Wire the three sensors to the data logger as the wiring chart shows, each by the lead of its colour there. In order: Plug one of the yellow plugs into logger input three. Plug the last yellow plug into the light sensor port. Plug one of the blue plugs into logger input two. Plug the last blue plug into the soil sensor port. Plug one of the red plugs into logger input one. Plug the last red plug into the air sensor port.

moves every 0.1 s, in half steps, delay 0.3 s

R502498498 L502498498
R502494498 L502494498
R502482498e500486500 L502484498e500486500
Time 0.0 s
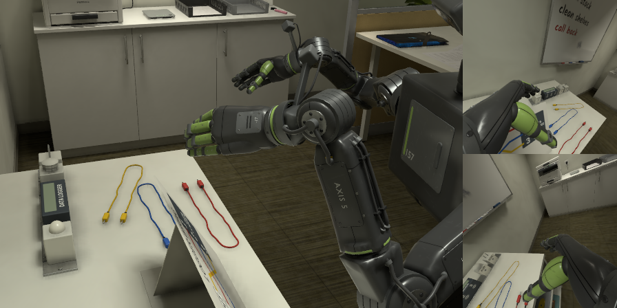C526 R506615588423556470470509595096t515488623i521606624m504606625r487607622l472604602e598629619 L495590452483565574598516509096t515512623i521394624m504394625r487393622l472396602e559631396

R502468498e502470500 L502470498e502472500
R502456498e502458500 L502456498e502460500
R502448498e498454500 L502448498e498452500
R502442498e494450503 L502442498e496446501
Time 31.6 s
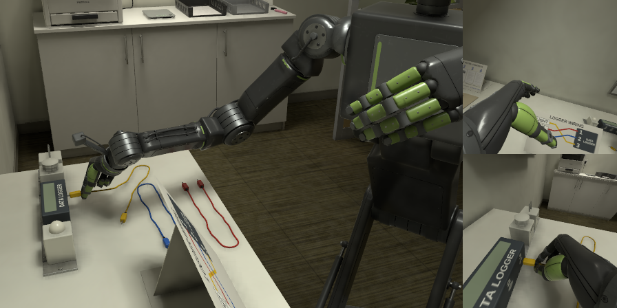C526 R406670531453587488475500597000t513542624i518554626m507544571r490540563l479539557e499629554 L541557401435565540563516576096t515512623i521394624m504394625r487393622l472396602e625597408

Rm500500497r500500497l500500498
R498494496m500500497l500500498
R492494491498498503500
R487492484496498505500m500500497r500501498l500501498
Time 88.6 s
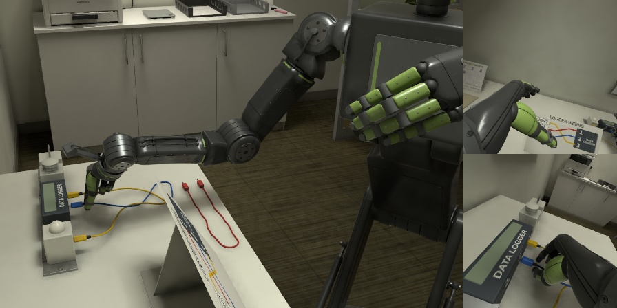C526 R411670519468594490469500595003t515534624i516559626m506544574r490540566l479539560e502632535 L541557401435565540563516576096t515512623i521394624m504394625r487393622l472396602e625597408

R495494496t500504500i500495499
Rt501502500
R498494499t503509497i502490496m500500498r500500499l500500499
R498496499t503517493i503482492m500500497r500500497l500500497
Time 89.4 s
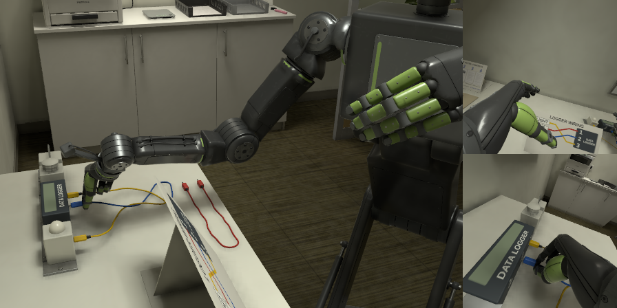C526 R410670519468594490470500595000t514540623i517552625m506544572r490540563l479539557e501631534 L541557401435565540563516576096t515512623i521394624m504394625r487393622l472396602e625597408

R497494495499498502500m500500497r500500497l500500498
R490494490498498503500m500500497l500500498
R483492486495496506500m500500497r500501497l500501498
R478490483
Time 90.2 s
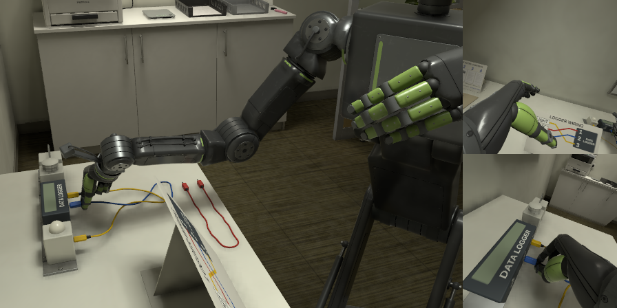C526 R408671517467594488469501595000t513543622i517552625m506544565r490541557l478541552e500630533 L542557401435565540563516576096t515512623i521394624m504394625r487393622l472396602e625597408

R474488485m500500499r500502499l500501499
R475488486
R479486488498496503500
R480484490
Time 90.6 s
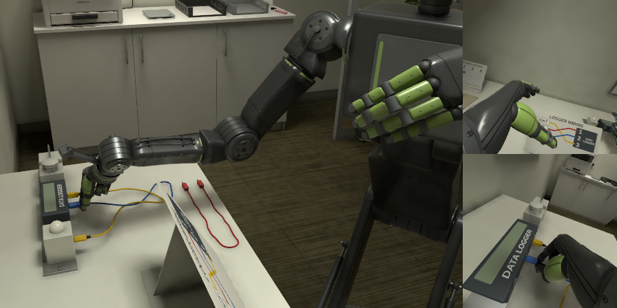C526 R408671517467593488470502595000t513544622i516553625m506545563r490542556l478541551e500630532 L542557401435565540563516576096t515512623i521394624m504394625r487393622l472396602e625597408

R482484491499496504500
hold
R483484489499498504500
hold
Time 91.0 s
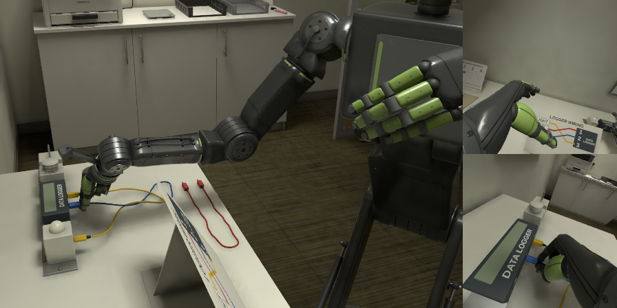C526 R408671517467594488469502595000t513544622i516553625m506545563r490543556l478542551e500630532 L542557401435565540563516576096t515512623i521394624m504394625r487393622l472396602e625597408

hold
R492490494499498502500t504513495i504479491
R501494498500500500500t503503498i502490495m500500502r500499502l500499501
R503496500t502485502i499510500m500499507r500499504l501498505
Rt502473502i499524500r500497507l501499506
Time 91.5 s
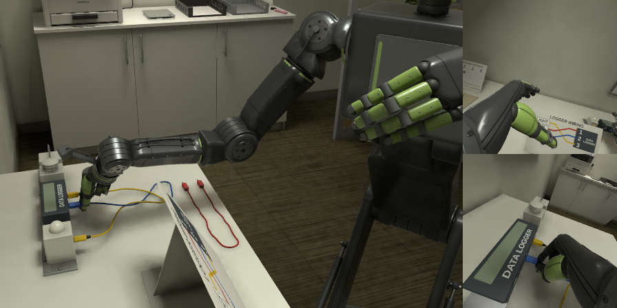C526 R408671517468594488470501595000t513544622i516553625m506545563r490543556l478542551e500630532 L542557401435565540563516576096t515512623i521394624m504394625r487393622l472396602e625597408

R503490500t501474503i498527501m500499508r500498507l501498507
R506484502i499519500r500499505
R509472505t500494500i500506500m500500504
R510462503500498500500r500500501
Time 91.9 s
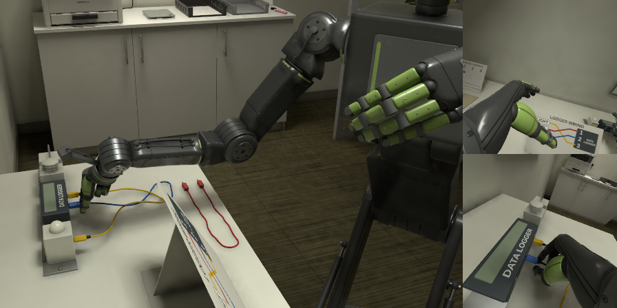C526 R408671517468594488470501595016t515525624i516568625m506544569r490540562l479540556e501631532 L541557400435565540563516576096t515512623i521394624m504394625r487393622l472396602e625597408

R514460498500492500500i500498500r500500501
R520462490500486500500
R532468479499474502500
R543478471497464500500e530524536
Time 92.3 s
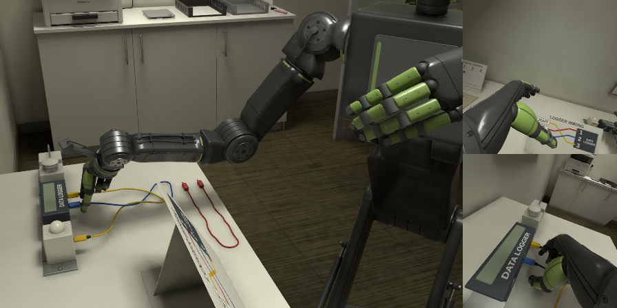C526 R410665517468594488469501595031t515515624i515579625m506543574r490540565l479539559e501631534 L541557401435565540563516576096t515512623i521394624m504394625r487393622l472396602e626597408

R556488465496454502500
R564494464495448503500
R576498468495444503500
R585498473495442503500
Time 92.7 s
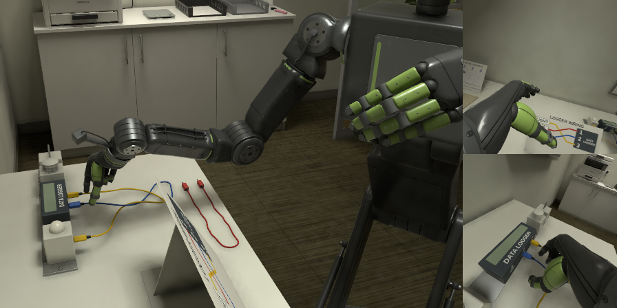C526 R417660512471594480449503586031t515515624i515578625m506543574r490540566l479539559e508636541 L541557401435565540563516576096t515512623i521394624m504394625r487393622l472396602e625597408

R592498480495442503500e560514583
R595498486495442503500e558504589
R597500490495442503500e558494591
R594502490495442503500
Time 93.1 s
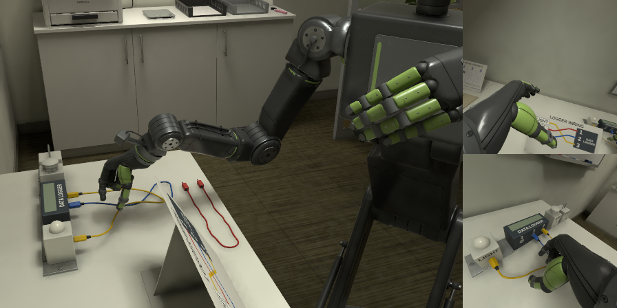C526 R434660505480592466418504557031t515515624i515578625m506543574r490540566l479539559e521642556 L541557401435565540563516576096t515512623i521394624m504394625r487393622l472396602e625597408

R588506488493442502500
R582510486492442504500
R572516486493446502500
R561520487492452501500
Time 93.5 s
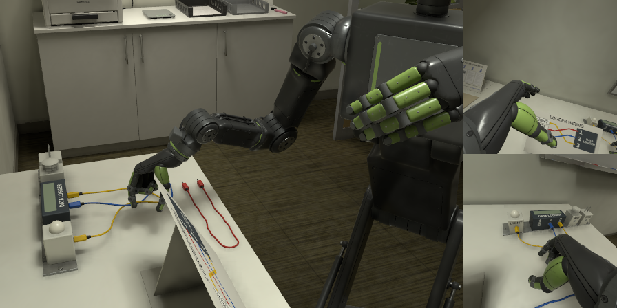C526 R455660503494590457402502517031t515515624i515578625m506543574r490540566l479539559e533639575 L541557401435565540563516576096t515512623i521394624m504394625r487393622l472396602e625597408

R545524487493460499500
R533528490496468499500
R521528493497478500500e484478523
R510524497497486500500
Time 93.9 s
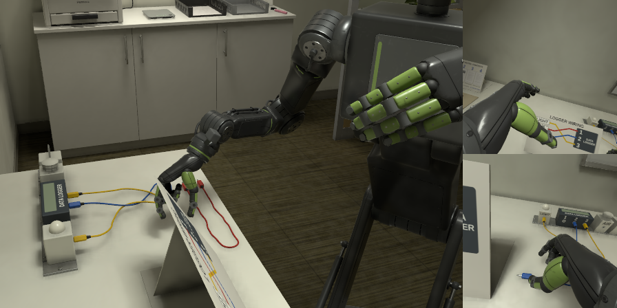C526 R470664499510588453402500479031t515515624i515578625m506543574r490540566l479539559e535632588 L541557401435565540563516576096t515512623i521394624m504394625r487393622l472396602e625597408

R506514499
hold
hold
hold
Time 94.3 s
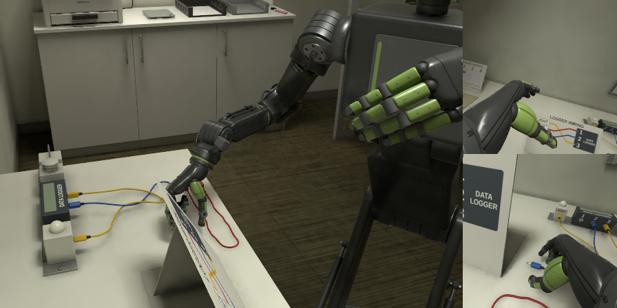C526 R474670498518587453407500464031t515515624i515578625m506543574r490540566l479539559e533628591 L541557401435565540563516576096t515512623i521394624m504394625r487393622l472396602e625597408

R493508499t500505500i500495500
R485518496500498500500
R485526496i500495500
R491526498t500504500i500495500
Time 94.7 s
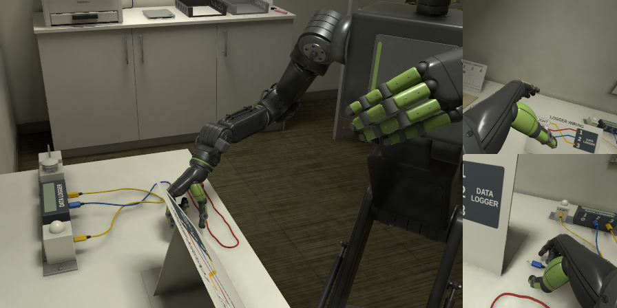C526 R474670498518587453407500465030t515515624i515578625m506543574r490540566l479539559e533629591 L541557401435565540563516576096t515512623i521394624m504394625r487393622l472396602e625597408

R497522500t500504500i500495500
R500514500t500504500i500495500
R502508501t500504500i500495500
Ri500494500
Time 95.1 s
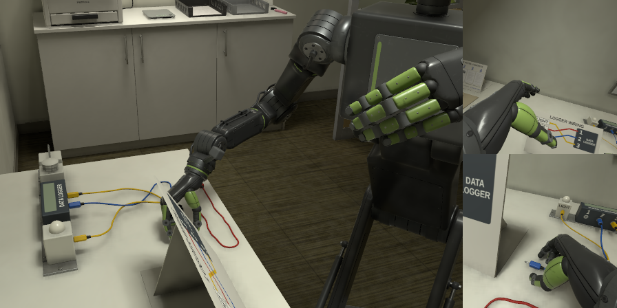C526 R471676497519587453407500463021t515521624i515571625m506543574r490540566l479539559e531629589 L541557401435565540563516576096t515512623i521394624m504394625r487393622l472396602e625597408

Rt499505500i500494500
Rt498505500i500493500
Rt498505500i500492499
Rt499505500i501491499
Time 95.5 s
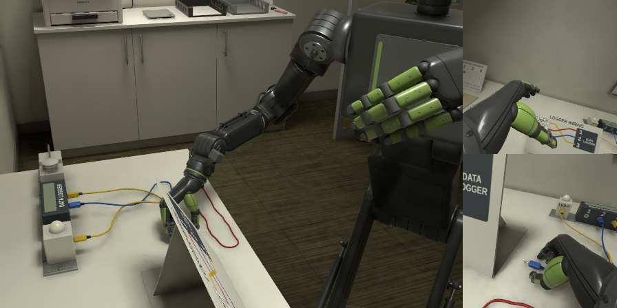C526 R471677497518586453407499464017t517524625i515568626m506543574r490540566l479539559e531630589 L541557401435565540563516576096t515512623i521394624m504394625r487393622l472396602e625597408

Rt499506499i501492499
Rt498505500i500494500
Rt498505500i500495500
Rt498505500i500494500
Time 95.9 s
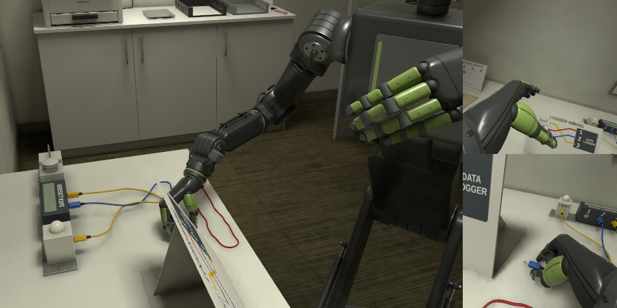C526 R471677497518586453407500464007t517529625i516559626m506543574r490540566l479539559e531629589 L541557401435565540563516576096t515512623i521394624m504394625r487393622l472396602e625597408

Rt498506498i501495498
Rt499513496i502488495m500500498r500500498l500501498
Rt500521492i504481491m500500497r500500497l501500497
Rt500523492i504480491m500500497r500500497l501500497
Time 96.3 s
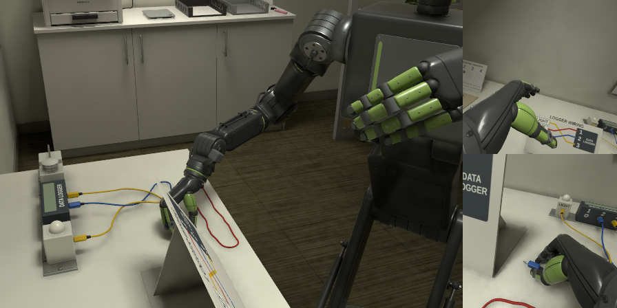C526 R471677497518586453407500464004t517531625i516555626m506543574r490540566l479539559e530629589 L541557401435565540563516576096t515512623i521394624m504394625r487393622l472396602e625597408

R503504500t500523492i504480491m500500497r500500497l501500497
R499488502500502500500m500500497r500500497
R495470506500506500500m500500497r500500497l500500498
R484458513500512500500t500519493i503482492m500500497r500500497l500500498
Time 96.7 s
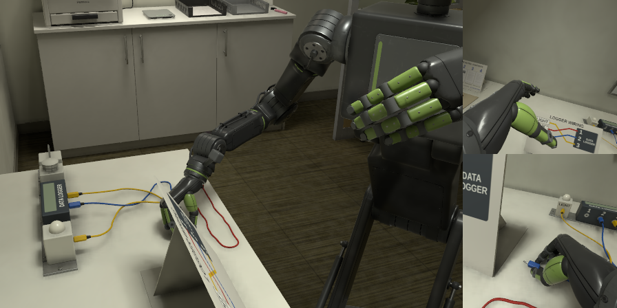C526 R471677497518586453407500463002t517532625i516554625m506544571r490540563l479539556e531629589 L541557401435565540563516576096t515512623i521394624m504394625r487393622l472396602e625597408

R474460523500520500500t500513496i502489496m500500497l500501498
R465466531500526500500t501510497i499490496m500500497r500501497l500501498
R456472537500530500500t505509498i495490496m500500497
R448478543500534500500l500501499
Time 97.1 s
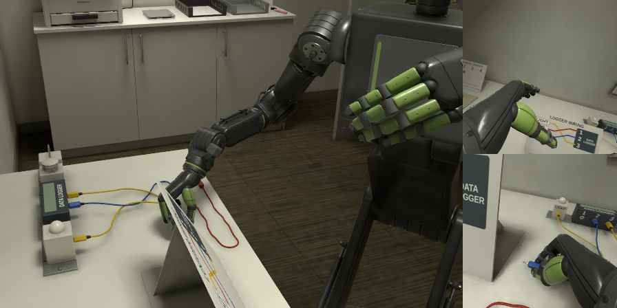C526 R468671499516587452405501470001t514533624i523554626m506544567r490540559l479539553e532630589 L541557400435565540563516576096t515512623i521394624m504394625r487393622l472396602e625597408

R444482548500538500500t504511497i501490496m500501498r499501499l500501499
R442486551500538500500
R441488555500538500500t501512496i502489496m500501499r500502499
R439488561500538500500t500511497i501490497
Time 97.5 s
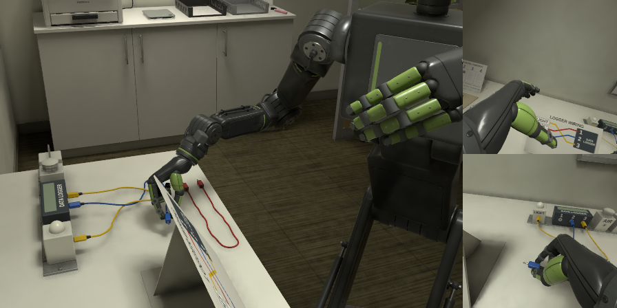C526 R458666507504587450400501493003t517532625i516555626m506544564r490541557l478541552e534633586 L541557401435565540563516576096t515512623i521394624m504394625r487393622l472396602e625597408

R439486564500538500500t500512497i502489496
R438484569502536501500e481504485
R436484572502536501500e474500487
R435484576502538501500t500510497e470500484
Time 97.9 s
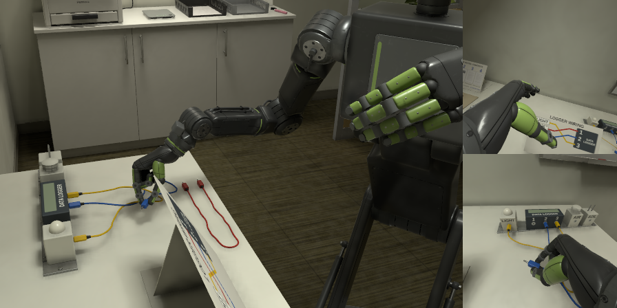C526 R443664520490586451402502522003t517532624i516555626m506545563r490543556l478541551e533636581 L541557401435565540563516576096t515512623i521394624m504394625r487393622l472396602e625597408

R434484578503538500500t501511497e466500481
R434486581503538500500e461498482
R434488581502538501500t500514496i502486495e459496481
R435492579502538504500t500516495i502484494e458494479
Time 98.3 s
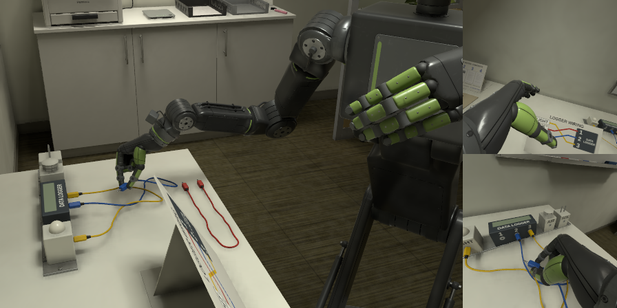C526 R429661536477587456412501548003t517532625i516555626m506545563r490543556l478541551e527636578 L541557401435565540563516576096t515512623i521394624m504394625r487393622l472396602e625597408

R436496575502538501500t500518494i503482493e455490477
R439502571502538501500t501520493i504480491e450488473
R440506567500538503500t501522492i504478490e449486470
R446510559500536503500
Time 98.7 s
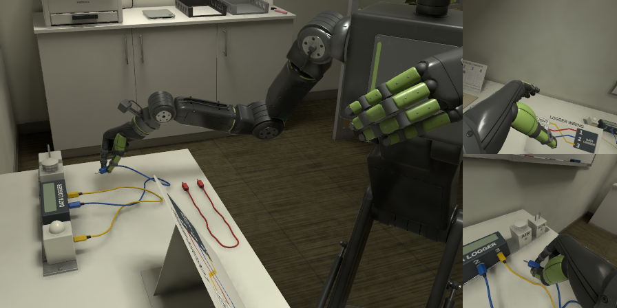C526 R413660554466587465429500570003t517532625i516555626m506545563r490543556l478541551e518634574 L541557401435565540563516576096t515512623i521394624m504394625r487393622l472396602e625597408

R453512550500532503500
R462516539500526500500
R472518529500522500500
R482518516502516501500
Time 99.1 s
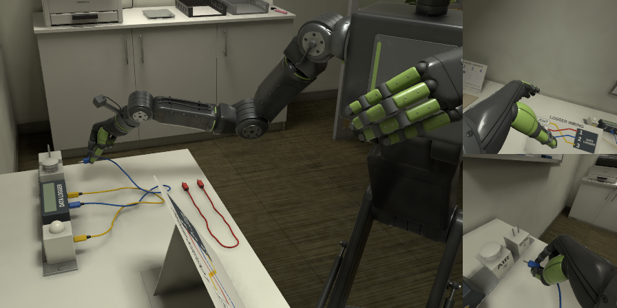C526 R400662567457587475450500587002t517533625i517555626m506545563r490543556l478541551e507631568 L541557401435565540563516576096t515512623i521394624m504394625r487393622l472396602e625597408

R491516508502512501500t502519494i502481492
R495508503t501512496i501488495l500501500
R497500500t501510497i500490496
R498496499i499489496r499501500
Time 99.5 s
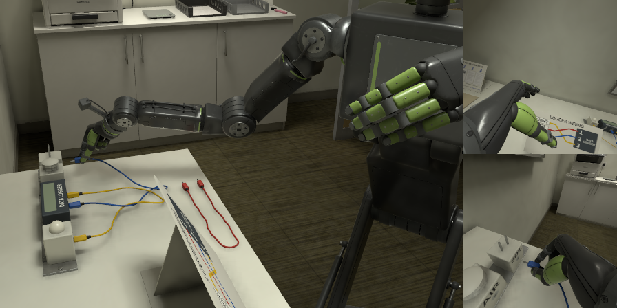C526 R394667573454587482463500593002t517533625i518555626m506545563r490543556l478541551e502628563 L541557401435565540563516576096t515512623i521394624m504394625r487393622l472396602e626597408

R498496499
Ri501489496
hold
hold
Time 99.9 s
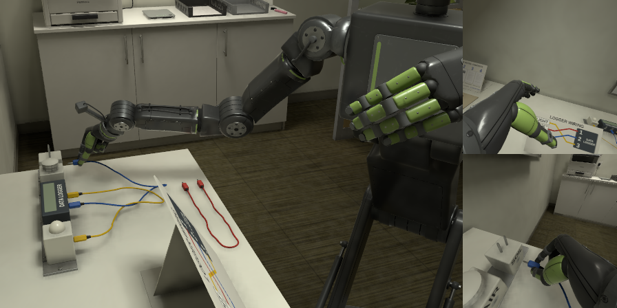C526 R393668573453587483465500594003t517532625i516555626m506545563r490543556l478542551e501628563 L541557401435565540563516576096t515512623i521394624m504394625r487393622l472396602e626597408

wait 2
R499498502500496500500
R496500502500492500500
R494502501500490500500
R496502502500492500500
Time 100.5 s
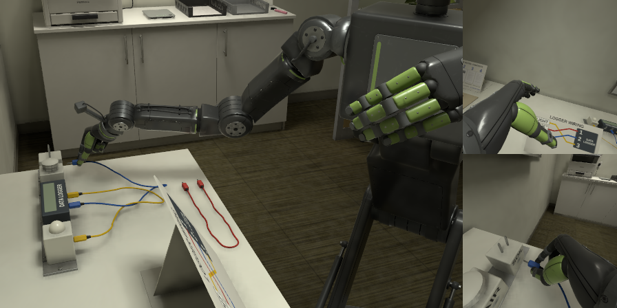C526 R392668573453587483465500594003t518532625i516555626m506545563r490543556l478542551e500627563 L541557401435565540563516576096t515512623i521394624m504394625r487393622l472396602e626597408

R494498498500494500500
R492496497
R491496495
R490496497
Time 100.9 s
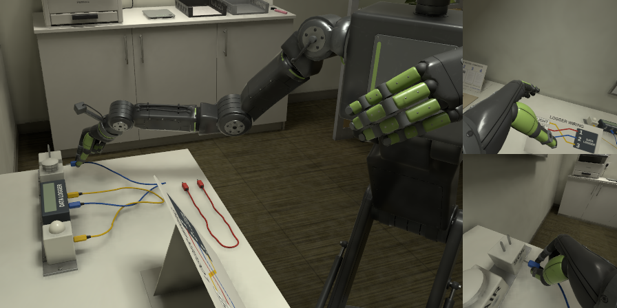C526 R391669573455587480459500591003t518532625i516555626m506545563r490543556l478542551e499626564 L541557401435565540563516576096t515512623i521394624m504394625r487393622l472396602e626597408

R494496498
hold
Rt502512496i502487495
Rt502515495i503485494
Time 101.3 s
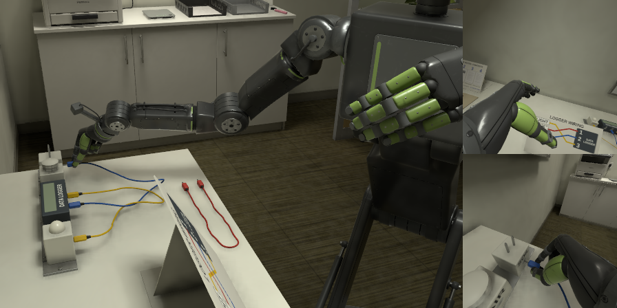C526 R388669572455587480458500591003t517532624i516555626m506545563r490543556l478542551e497625563 L541557401435565540563516576096t515512623i521394624m504394625r487393622l472396602e626597408

Rt502517495i503483493
Rt502519494i503481492
R500498497t503522492i504478490
R497496495
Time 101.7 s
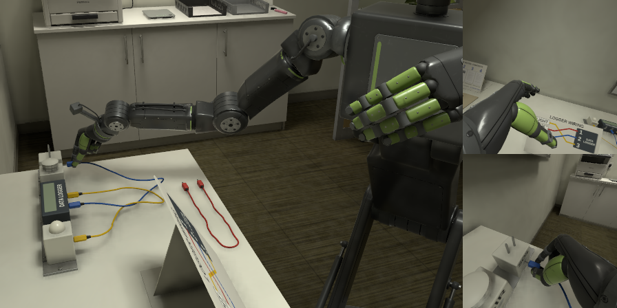C526 R388669572455587480458500591003t517532624i516555626m506545563r490543556l478542551e497625562 L541557401435565540563516576096t515512623i521394624m504394625r487393622l472396602e625597408

R495496493499500502500i498477488
R493496492t505521493i502478490
R493496492
R494496495t507522492
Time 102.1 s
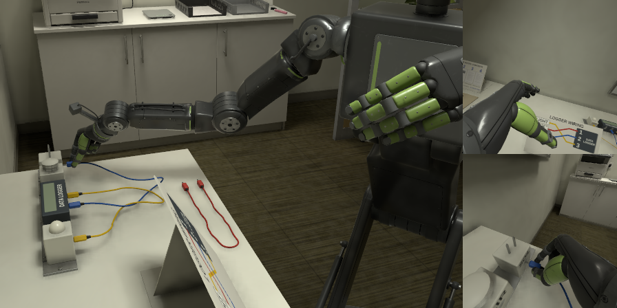C526 R388669572455587480459500591002t515533624i517555626m506545563r490543556l478542551e497624562 L541557401435565540563516576096t515512623i521394624m504394625r487393622l472396602e625597408

R496498499
hold
R498494496
hold
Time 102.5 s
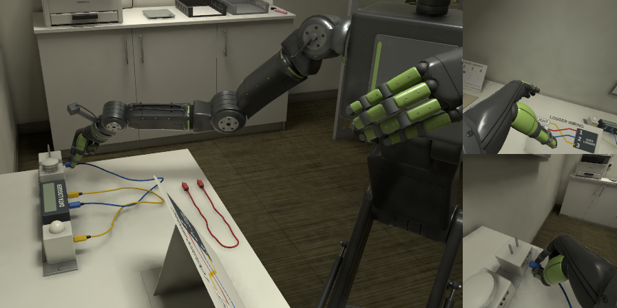C526 R387669571455587480459500591002t515532624i517555626m506545563r490543556l478542551e496624561 L541557401435565540563516576096t515512623i521394624m504394625r487393622l472396602e625597408

hold
hold
R500496500t506518494i503483493
R504496501t502507498i501493498
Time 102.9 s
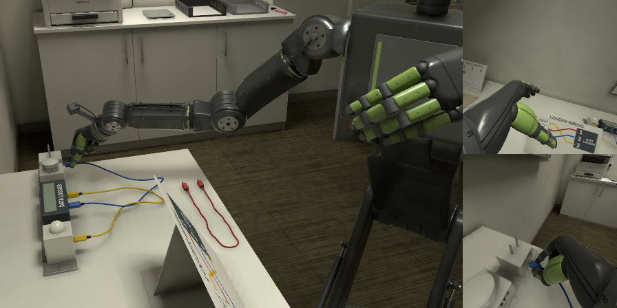C526 R387669571455587480459500591002t515532624i516555626m506545563r490543556l478542551e495624561 L541557401435565540563516576096t515512623i521394624m504394625r487393622l472396602e625597408

R513498503t500499500i500501500
R521498506t500497500i499503500
R525504510t499495500i499504500
R524506509501500498500i499508499m500500502r500500503l500500502
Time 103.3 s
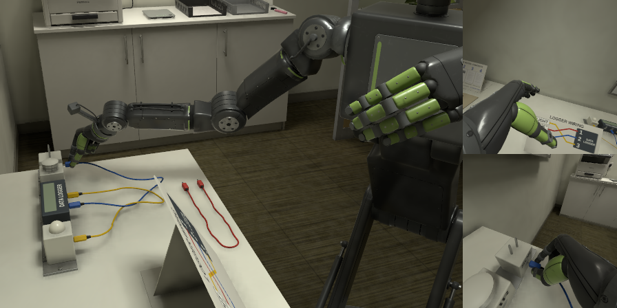C526 R387669571455587479458500591004t516531625i517556626m506545563r490543556l478542551e497625562 L541557401435565540563516576096t515512623i521394624m504394625r487393622l472396602e625597408

R513504506t499499500i499506499m500499507r500498506l501498504
R506500502t499503500i499503500m500499505r501496505l501497506
Rm500498505r500498505l500498503
R503498500m500499504r500501503l500500503
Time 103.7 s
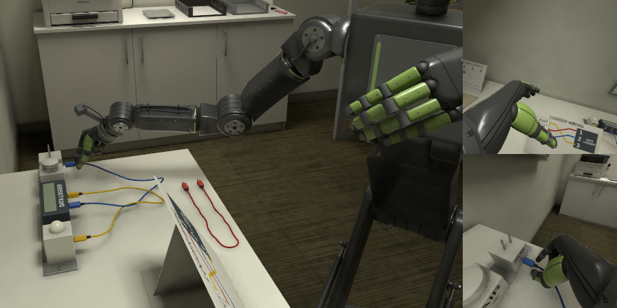C526 R391670573455587480458500591011t516527625i516563625m506544566r490543559l478542553e500627564 L541557401435565540563516576096t515512623i521394624m504394625r487393622l472396602e626597408

Rm500499504r500501503l500500502
Rr500500502
Rt500505500i501493500m500501503r500499502l501499502
hold
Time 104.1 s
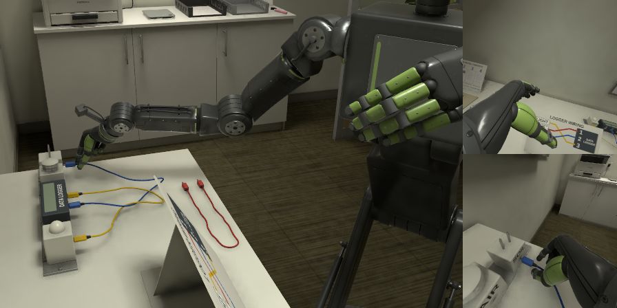C526 R391670573455587480459500591008t515530625i515564626m507542572r490541564l478540558e500627564 L541557401435565540563516576096t515512623i521394624m504394625r487393622l472396602e626597408

R503498500t500505500i501493500
Rt500505500i501493500
R500498500t500505500i501493499
R497496498t500506500i501493499
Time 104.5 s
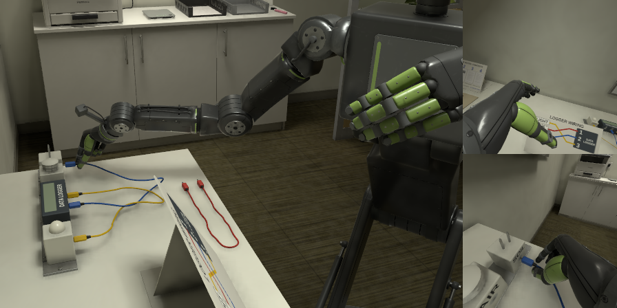C526 R392670573455587480459500591001t515535625i516557626m507543574r490540566l479539560e500627564 L541557401435565540563516576096t515512623i521394624m504394625r487393622l472396602e626597408

R495494496499500502500t500504499
R495494496t502512496i502487496m500500498r500500498l500501498
R494494495t503521492i503480492m500500497r500500497l500500497
R495494493499498502500t503525490i504477489m500500497r500500497l501500497
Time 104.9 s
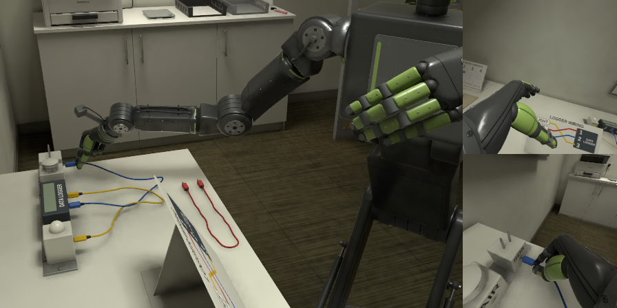C526 R391671573455587480459500591000t514537625i517552626m507543575r490540566l479539560e500627563 L541557401435565540563516576096t515512623i521394624m504394625r487393622l472396602e626597408

Rt503526490i504477489m500500497r500500497l501501497
Rm500500497r500500497l501501498
Rm500500497r500500497l500500498
Rm500500497r500500497l500500498
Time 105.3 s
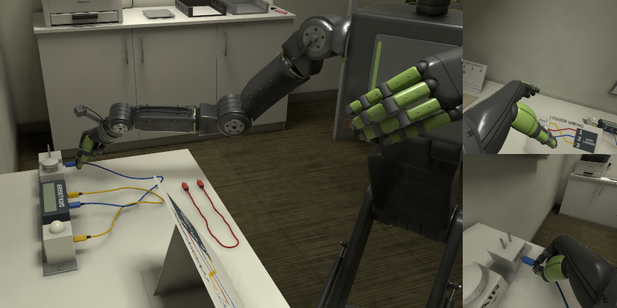C526 R391671572455587479458500591000t514539625i517551625m507544571r490540563l479539556e499627563 L541557401435565540563516576096t515512623i521394624m504394625r487393622l472396602e625597408

hold
Rm500500497r500501497l500501498
R491494493498498503500
R485494490496498505500m500500497l500501498
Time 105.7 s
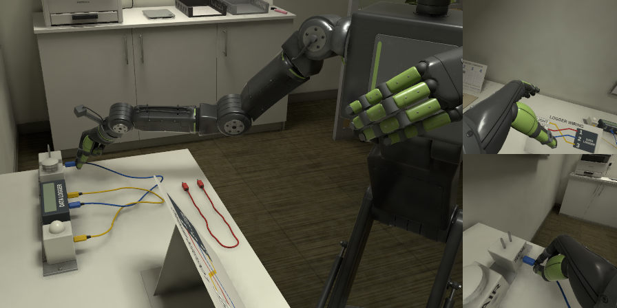C526 R391671572456587479458500591000t514539625i517551626m507544567r490540559l479540553e499627563 L541557401435565540563516576096t515512623i521394624m504394625r487393622l472396602e625597408

R480492487m500501498r500501499
R477492484498498506500
R476490481
R475490480498498506500m500501499r499501499l500501500
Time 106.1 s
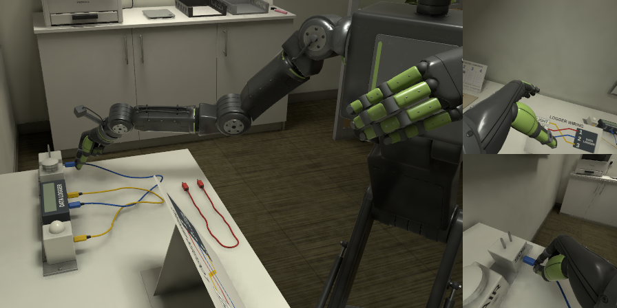C526 R390672572455587478458501591000t513539625i517551625m507544564r490541557l478541551e499626562 L542557401435565540563516576096t515512623i521394624m504394625r487393622l472396602e625597408

R474490482
R472490483
R474490485
R477488484
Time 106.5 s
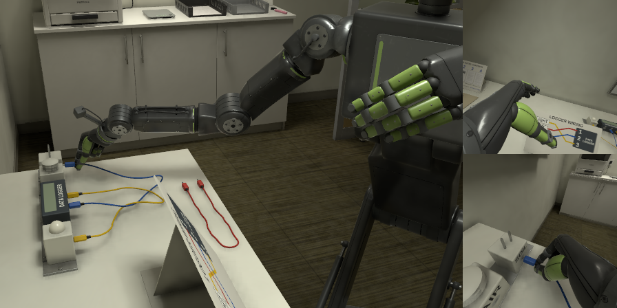C526 R390672572455587479459501591000t512541624i517550625m507545563r490542556l478542551e498626562 L542556401435565540563516576096t515512623i521394624m504394625r487393622l472396602e625597408

R478488486
R478488486499498504500
R480488484
hold
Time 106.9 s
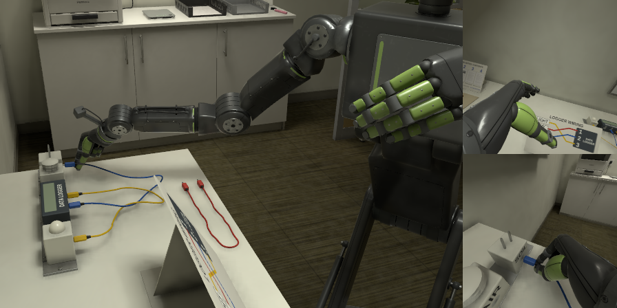C526 R390672572455587479458501591000t512540624i517550625m507545563r490542556l478542551e498626562 L542557401435565540563516576096t515512623i521394624m504394625r487393622l472396602e625597408

hold
R481488485
hold
R475488483
R472488478496496505500
R473490479
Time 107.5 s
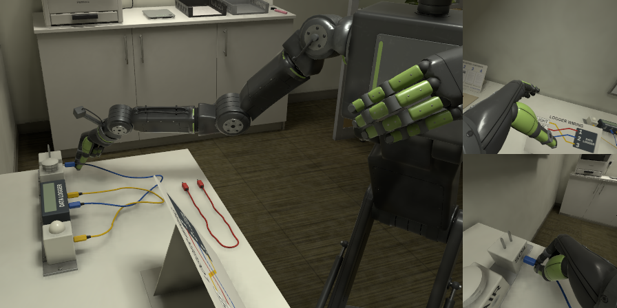C526 R390672572455587479459501591000t512541624i517550625m507545563r490542556l478542551e498626562 L542557401435565540563516576096t515512623i521394624m504394625r487393622l472396602e625597408

R476488479
R475490480
R474492482t506520492
R475490483
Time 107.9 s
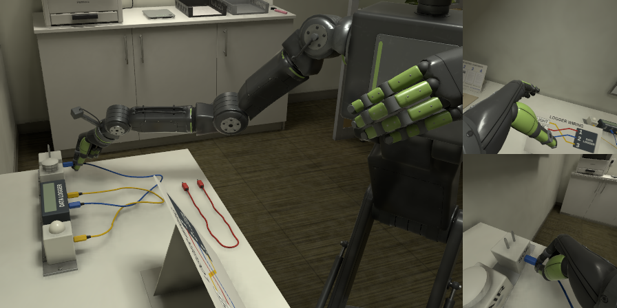C526 R389672571455587478458501591000t511542624i517549625m507545563r490542556l478542551e497625561 L542557401435565540563516576096t515512623i521394624m504394625r487393622l472396602e625597408

R478488486
R479486488
R480486490499498504500
R481486488
